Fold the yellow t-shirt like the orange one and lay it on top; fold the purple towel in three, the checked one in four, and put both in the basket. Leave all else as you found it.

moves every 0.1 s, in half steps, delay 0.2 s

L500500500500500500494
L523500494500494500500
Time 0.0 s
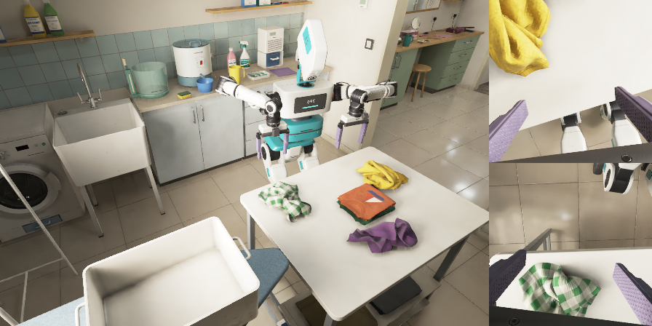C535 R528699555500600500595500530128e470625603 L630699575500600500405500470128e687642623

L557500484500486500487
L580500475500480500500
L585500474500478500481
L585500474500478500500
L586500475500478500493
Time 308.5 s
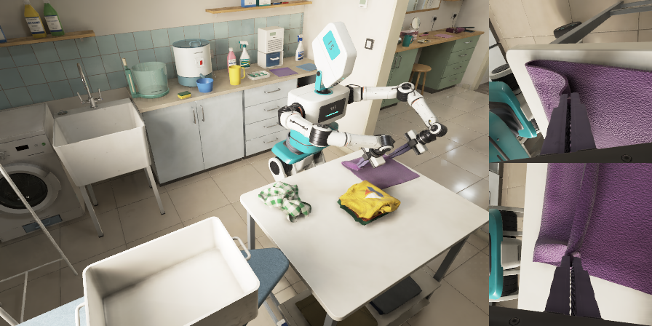C535 R646724564493584554535553423003e577655525 L698727588448579532534554423003e719652637

R517524496509496511500 L522512495511500504500
R519522497508498509500 L523514496511500504500
R516522497506498508500 L520514499509500505500
R509514498504498505500 L512508498
R502508499 L504502499503500500500
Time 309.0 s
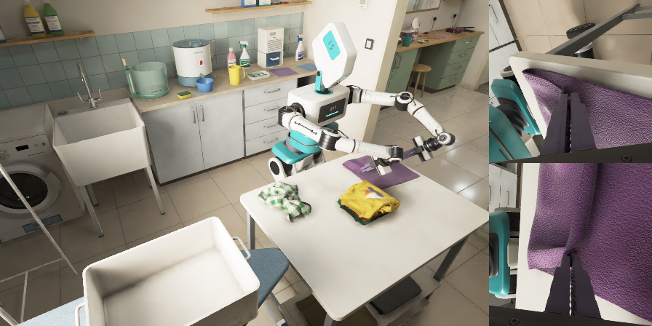C535 R652731563483576563531564430003e589664530 L704731586444571542531565431003e714660625

hold
hold
hold
R497504497498498501517 L501498502500500500518
R499502496 L501496502
hold
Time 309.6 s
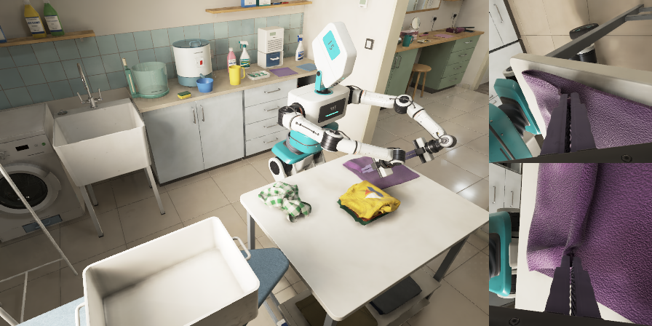C535 R653731563482575564531566432003e592666532 L705732586443570543531567432003e713663622

R499504498 L502498499
hold
hold
hold
hold
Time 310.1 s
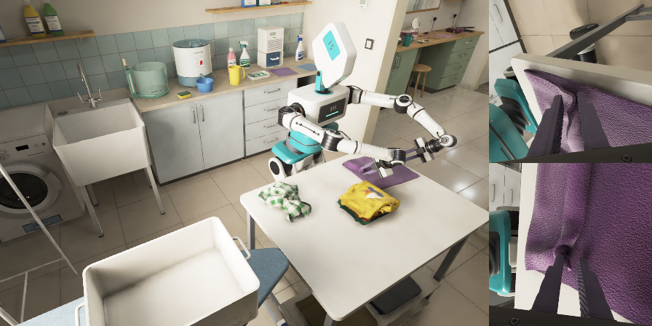C535 R652732562481575563531566431020e593666533 L705731586443570543531567432021e713663622

hold
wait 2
R504494492492500496500 L507500484488502492500
R507488481486500493500 L514502470476504484500
R509484477484502493500 L517500465471504480500
R508486478482500491503 L517500465472504482503e512462529
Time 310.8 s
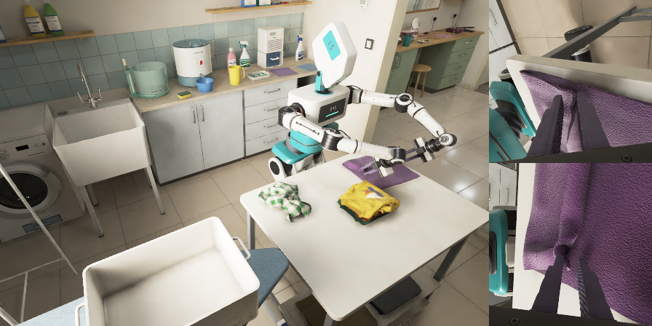C535 R653731561482578560532562429020e592665532 L706731583447575539532561428021e713662622

R501484486477500491500 L514490467473504483500e510458531
R496480493470500489505 L508482472475502482505
R495478497468498487500 L505478475476502481500
R493480498468498487505 L506476476477502482504
R490484501471500490500e473444502 L506470482480502485500
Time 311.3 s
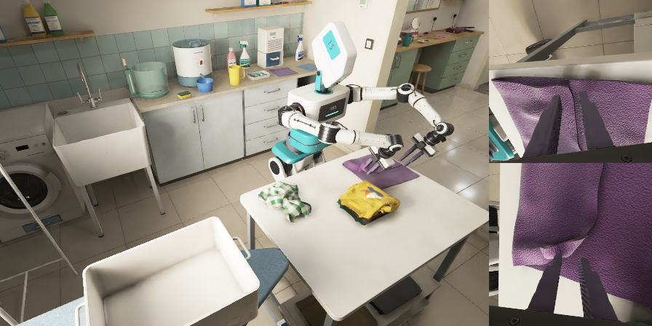C535 R654726557490591541537542417025e587655530 L710729575462590520538535414026e717651631

R490486503474502491504e477446506 L504464489480502485504
R488488505474502491500 L501462492480502485500
R488488505474502491504 L501462492483502486505
R487488503475500489500 L502462493483502486500
R487488503477500491500 L502464493483502486500e498470535
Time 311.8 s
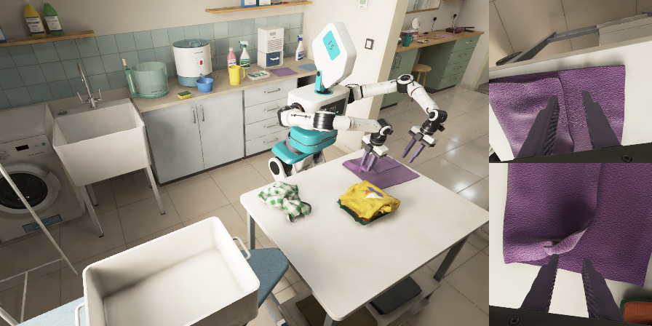C535 R651722558500599516539514409038e580640531 L710720571476597503540512409039e718642642

R493492504 L502478496
L499492498496500498500
R502502499500500500500
L500500500
hold
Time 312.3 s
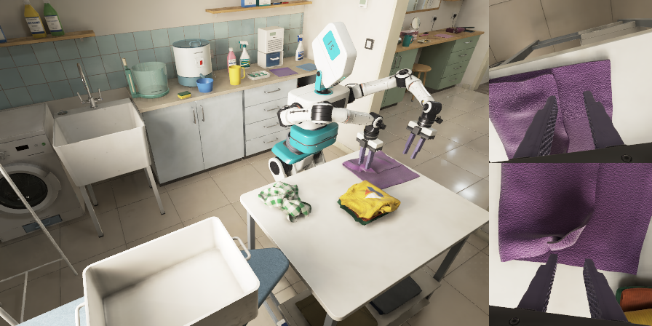C535 R649721558505600502539500408038e577632533 L711714570484598493539500408039e718636649

R503500503500500500489 L503502497500500500503
R513502518506500498500 L512506480502500499500
R522504536510502494479 L519510461503500497505
R527504542512502490500 L520512452
R529504544512500490470 L521512451500500497500
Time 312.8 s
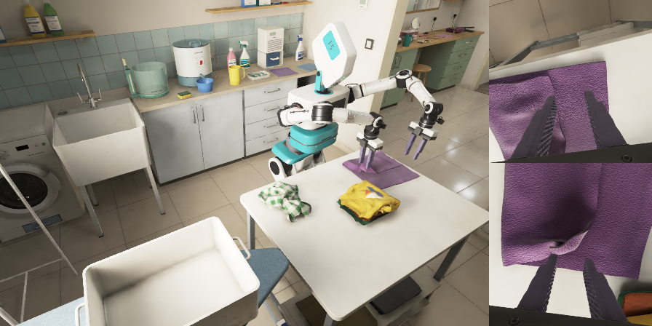C535 R651721561506600505539502408038e578633533 L712715567485599493539500408044e718637647

R529504544512500490500 L521510451
R527506542512500490500 L521510454500500497500
R517520527508500494500 L515508472500500497500
R507536512 L505504491500500497503
R502544506
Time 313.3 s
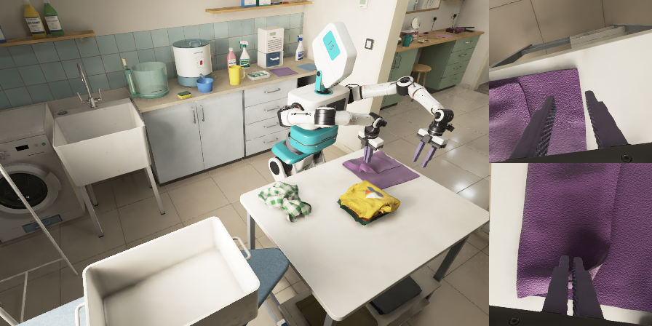C535 R658722572515598515539508408006e581636533 L718718554486599495539501408044e714641632

R501542504
R494528492
R488510479
R485500473e478498490
R485500473e480496491
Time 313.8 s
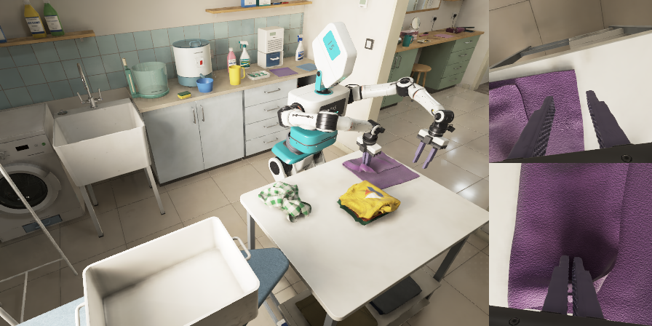C535 R658732572515598516539509408006e583641532 L718718554487599495539500408047e714642631

R485502473
R485502473 L500500500
R485500473
R484500474
R484502474
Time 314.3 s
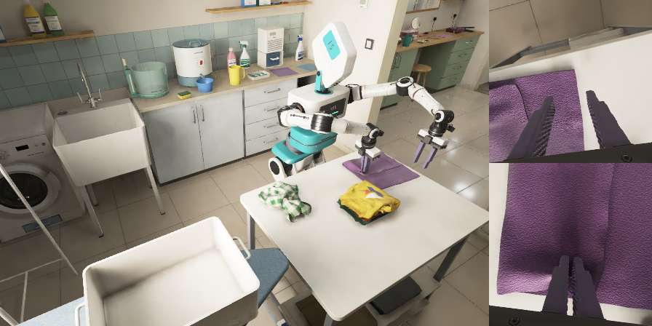C535 R654732566516597516539509408006e577641529 L718718554487599495539500408047e714642631

R485502473
R487502472
R487502472
R485504473
R485502473
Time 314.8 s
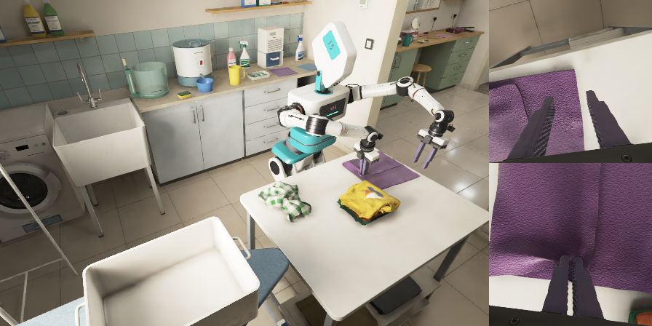C535 R650732557516597516539509408006e571643526 L718718554487599495539500408047e714642631

R487502472
R490498472500500500503
R496484477
R506468482500500500506
R510462484
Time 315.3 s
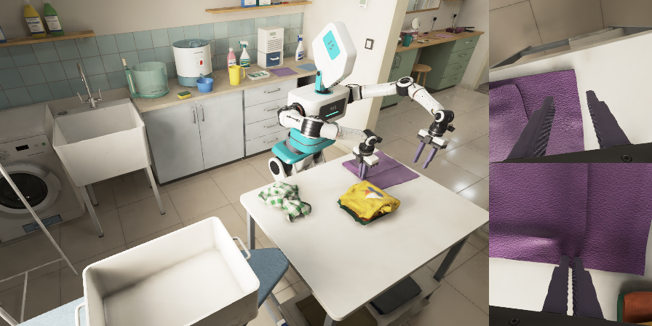C535 R647732550516597516539509408007e566644525 L718718554487599495539500408047e714642631

R514462483498500501511
R521470472494500505500 L500500500502500496500
R530478462489500512511e549480521 L500500500502500490500
R534480459486500514500 L500500500504500489500
R534480456485498513511 L501500502505500488500
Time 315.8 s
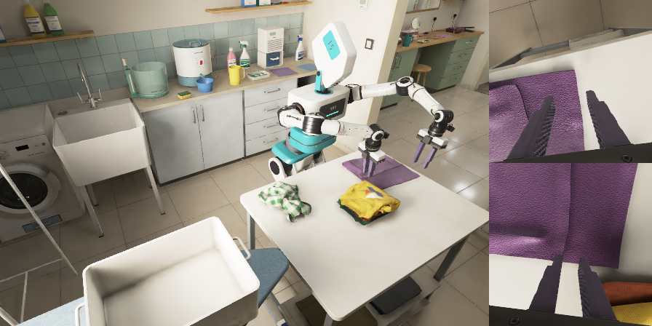C535 R650724545514598514539508408023e567641526 L718718554488599495539500408047e713641630

R534482456485498513500 L500500500505500488500
R529484460486500514500 L499500498505500491500
R519490476 L500500500503500495500
R506496492496500501500
hold
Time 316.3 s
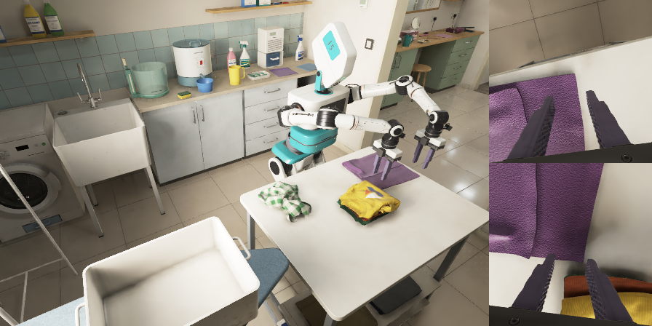C535 R659718533500600501539501408045e584639533 L718718554499600500539500408047e711639628

R500500500
R500502503 L498502504
R490510519 L488510526
R478518536502502499500 L479518549498498501497e529502551
R474520547 L473520559498498504500e532502560
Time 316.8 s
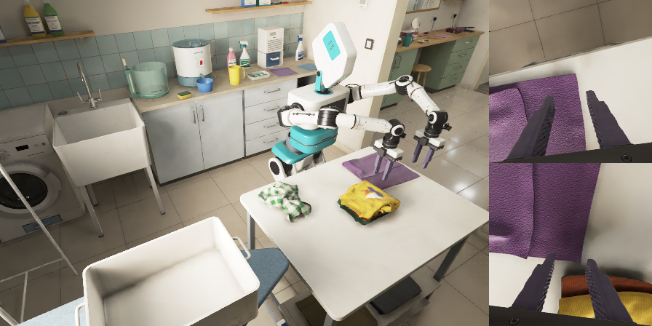C535 R659719533500600500539500408045e585639534 L718718555500600500539500408047e711638628

R474520547500500497500 L472522560499498506500
R473522546500500497500 L473522559498498504500
R472522547502502499500 L473522561500496503500
R473522546502502499500 L472522560501496504500e521516556
R476524543 L475522555e521524553
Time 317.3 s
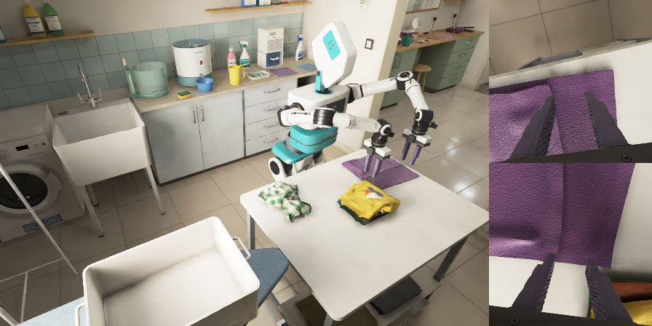C535 R653724544502600500539499408045e580637532 L711723569498600498540499409044e718638643

R485528526502500499500 L485528536500500503500
R495530509 L495532512
R500534500 L498536501
R500534500 L499534498
R500520500 L502520499
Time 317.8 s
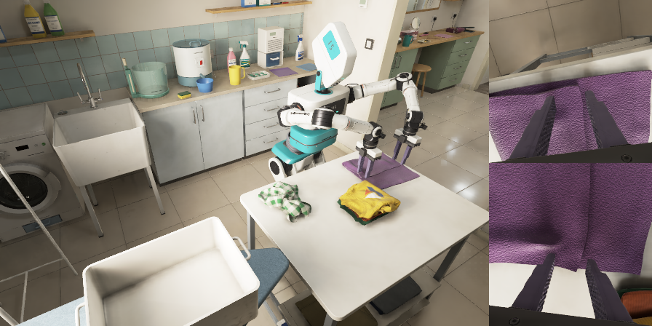C535 R648732553503600501538500407045e578637531 L706731580495600497542500409044e722643653

R500506500
hold
hold
R500500500500500500491 L500500500500500500493
hold
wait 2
